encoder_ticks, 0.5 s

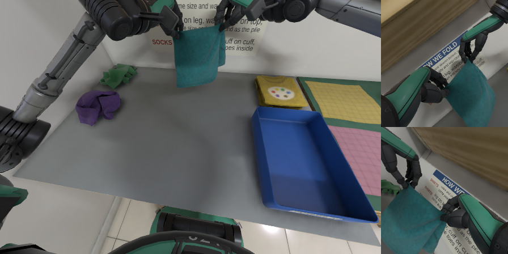R joints 105 41 -84 93 67 -27 26, 672 -8 276, 46 38 -80, 60 53 60, 1, tips 15 48 124, 22 65 125, 4 64 127, -13 56 121, -28 59 109. L joints 68 48 -40 120 32 -64 43, 614 128 275, 57 -17 -81, -78 20 -59, 2, tips 15 -44 124, 22 -62 126, 4 -61 127, -13 -53 121, -27 -54 110. Torso joints 178. Base. Head 9 43. Camera 170 15 430, 56 11 -82, 15 -99 -3
3242,2516,1095,3112,2810,1740,2344,1,15,48,124,22,65,125,4,64,127,-13,56,121,-28,59,109,2817,2594,1597,3416,2414,1325,2536,2,15,-44,124,22,-62,126,4,-61,127,-13,-53,121,-27,-54,110,178,0,0,2048,2147,2538

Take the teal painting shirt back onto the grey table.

3243,2514,1096,3112,2805,1739,2349,0,19,78,108,20,47,119,5,50,121,-13,56,121,-28,59,109,2815,2598,1599,3418,2416,1328,2536,0,19,-75,108,20,-43,119,5,-49,122,-13,-53,121,-27,-54,110,178,-4,29,2074,2145,2537
